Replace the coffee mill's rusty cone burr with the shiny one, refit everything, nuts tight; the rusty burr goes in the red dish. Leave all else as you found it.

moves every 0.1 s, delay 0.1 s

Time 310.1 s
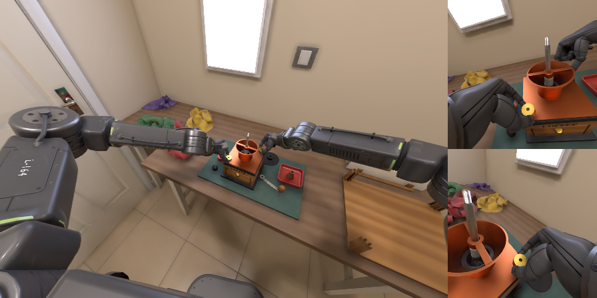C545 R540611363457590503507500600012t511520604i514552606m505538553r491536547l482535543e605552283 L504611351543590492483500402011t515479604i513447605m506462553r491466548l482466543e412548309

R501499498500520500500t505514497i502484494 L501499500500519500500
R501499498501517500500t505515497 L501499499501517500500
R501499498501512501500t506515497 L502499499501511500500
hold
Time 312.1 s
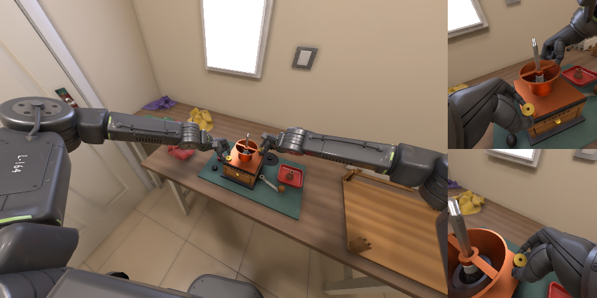C545 R540612363459590514532500595018t510516604i515557606m505537554r492536548l482535543e604554283 L504611351540590483459500409017t513482604i513442605m506463553r492464547l482465543e412544309

Rt502497500m500499506r500499505l500498505 Li500493500m500501506r500501504l500502505
Ri498503500m500500505 Lm500500505l500501502
Rt501501500i499501500m500500504r500500502l500500503 Lm500500504r500501503l500500501
Rr500500502l501500501 Ll501500501
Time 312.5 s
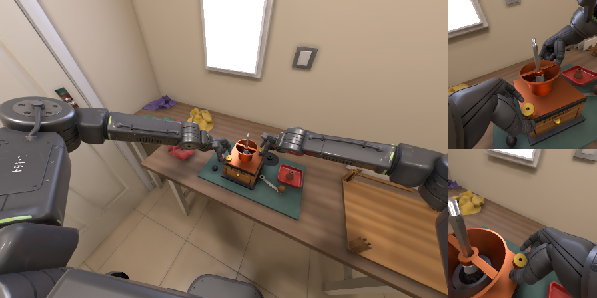C545 R540612363459590514532500595025t512513604i513565606m505537561r492534552l482533548e604554283 L504611351540590483459500409025t513487604i513435605m506464561r492465552l481467547e412544309

Rl501500501 Lr500501503
Rr500500502l500500501
Rl500500501 Ll500500501
Rl500500501 Lr500500501l500500501
Rr500500501 Ll500500502
L500500499
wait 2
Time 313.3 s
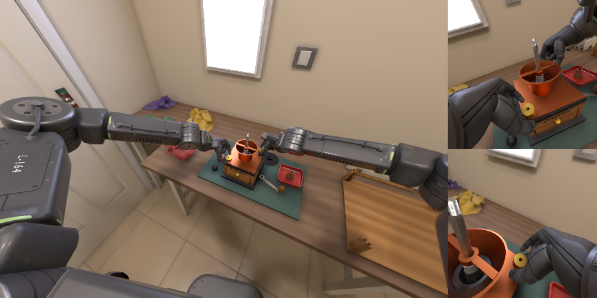C545 R540612363459590514532500595024t512514604i513565606m505537562r492534555l482533550e604554283 L504611352540590483459500409025t513487604i513435605m506464562r492467556l482467550e412544310

R501494498 L499494499
R503488498 L497488500t500503500i500497500
R506481498 L495481503
R510478500t500503500i500497500 L493478507i500497500
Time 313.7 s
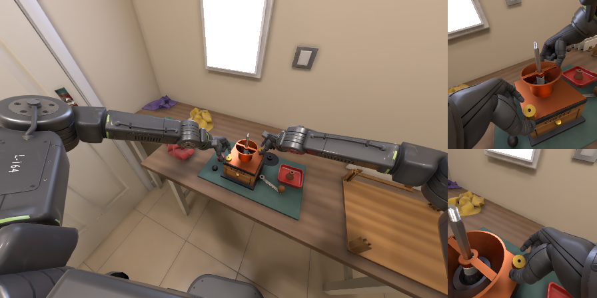C545 R541608363459590514532500595024t512514604i513565606m505537562r492534555l482533550e605553283 L503608352540590483459500409028t513489604i513433605m506464562r492467556l482467550e412542309

R517482508500498499500t500504499i500495499 L491481519500497500500
R524489518499496498500t500502500i500498500 L490488532500494500500
R532506523499494497500t500504500i500496500 L488497545500492500500e513499507
R536522524499494496500t500500501i500501500 L485505551500491500500e515505509
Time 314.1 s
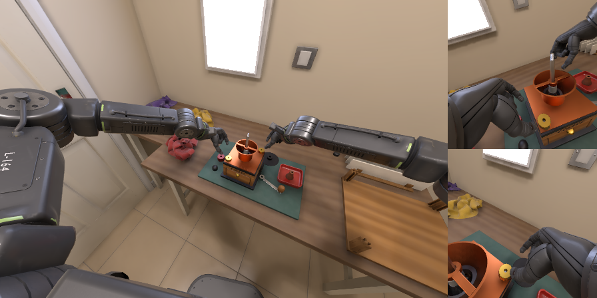C545 R548605368460591512528500596019t512517604i513561605m505537562r492534555l482533550e606550282 L500603362541590484464500407029t513490604i513432605m506464562r492467556l482467550e413540309

R535532520499494496500 L481518544500490500500e513511509
R530535515500494496500 L479531530500490500500
R522533509500495497500t500499500e493513506 L484540515501491500500
R513532505500496497500e492513506 L490542505501492500500
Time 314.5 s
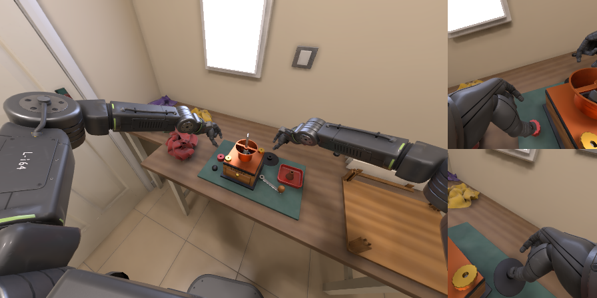C545 R559616373463593508521500598020t512517605i513562605m505537562r492534555l482533550e605555283 L493612374542590489475499403029t513490604i513432605m506464562r492467556l482467550e415544311

R506527502500497498500 L496539501501493500500
R503523500500498498500 L499534499500494500500
R500519499500498498500 L500526499500496500500
R500515499 L500520498500497500500
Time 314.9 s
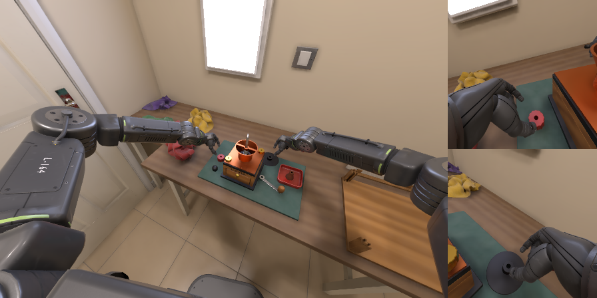C545 R561626374465594506518500598021t512516605i513562605m505537562r492534555l482533550e603559284 L492625375543590492482499402029t513490604i513432605m506464562r492467556l482467550e417552312

R499510498500499499500 L500511498
hold
L500501499
R500499499
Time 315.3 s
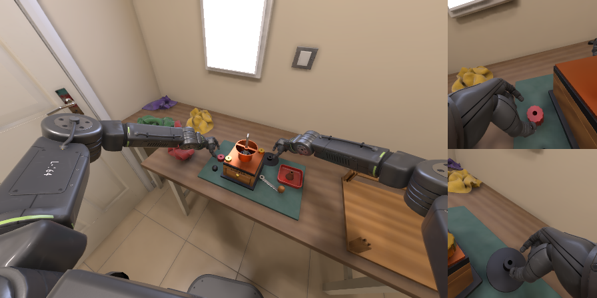C545 R561628374466594506517500599021t512516605i513562605m505537562r492534555l482533550e602561284 L492628375543590492483500401029t513490604i513432605m506464562r492467556l482467550e417555312

hold
hold
R498505499 L503505498
R495512500 L506511498
R493518500 L508517498
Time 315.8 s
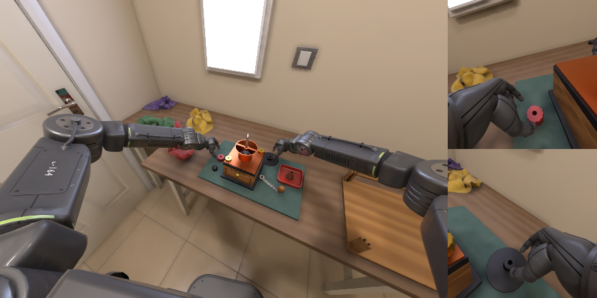C545 R560630375466594506517500599021t512516605i513562605m505537562r492534555l482533550e602562285 L493630375543590492483500401029t513490604i513432605m506464562r492467556l482467550e418556313

R493520500 L509519498
R494517500 L507516498501499500500
R495512499 L506511497
hold
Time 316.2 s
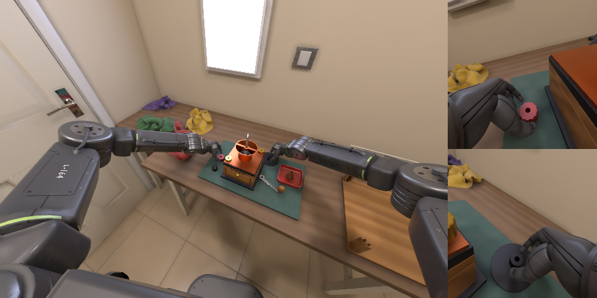C545 R558636375466594506517500599021t512516605i513562605m505537562r492534555l482533550e599566286 L496636374543590493484500401029t513490604i513432605m506464562r492467556l482467550e420561313

hold
L500500499
Rt500504500i499498500 L500500499t500497500i500503500
Rt501510500i500493500 Lt500491500i500509500
Rt500507499i500489500 Lt500497500i500504500
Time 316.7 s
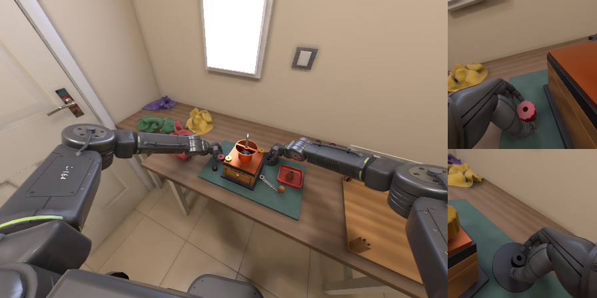C545 R558637375466594506517500599018t512518605i512561605m505537562r492534555l482533550e599566286 L496636374543590493484500401027t513488604i513433605m506464562r492467556l482467550e420562313

Rt500506499i500493500 Lt500494500i500505500r500500499l500500499
Rt500501500i500499500 Lt500500501i500502500r500499500l501500500
Rt501508498i501495498m500500499r500500499l500500499 Lt500497500i500505500
Rt501514496i502490496m500500497r500500497l501500498 Lt500496500i500500501l500500501
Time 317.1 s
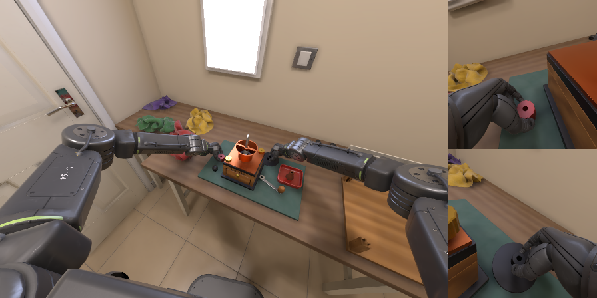C545 R558637375466594506517500599011t513523605i513556605m505537562r492534555l482533550e599566286 L496636374543590493484500401020t513484605i513439605m506464562r492466555l483467550e420562313

Rt501516495i502486496 Lt500499500i500501500
Rm500500497l501500498 Lt501494499i501506498r500500499l500500499
Ri502486496m500500497r500500498l501500498 Lt501490498i502513497m500500498r500500497l500500498
Rr500500498 Lt501485497i502516496m500500497
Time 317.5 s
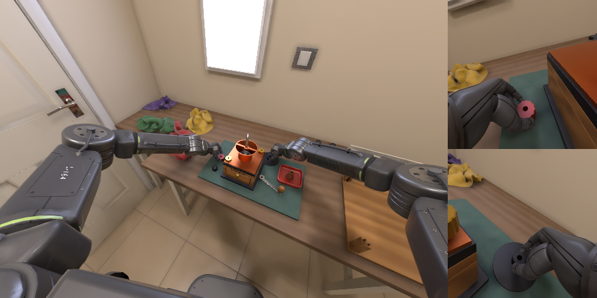C545 R558637375466594506517500599009t512525604i513556605m505537558r492534552l483533547e599566286 L496636374543590493484500401018t513482604i513440605m506464562r492466554l482467549e420562313

Rt502514496m500500497r500500498l500500498 Li502514497l501500498
R500499499500499500500 Lt501484496i501514496m500500497r500500498l501500498
Rm500500498r500500498l500500498 Lr500500498
Rm500500498r500500498 Lm500500497r500500498l500500498
